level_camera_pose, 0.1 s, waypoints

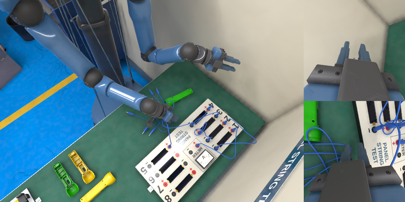R 113 948 360, 58 81 7, 60 -37 -71, 20. L 365 691 513, 96 27 -11, -29 87 -39, 27. Base. Camera 1011, -1 90 44, 100 1 0
R528737340558581507560463429020 L591673378596527489471587461027 B500500500

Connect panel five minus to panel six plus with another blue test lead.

R526742340558581507560463429017 L591673378596527488470587461027
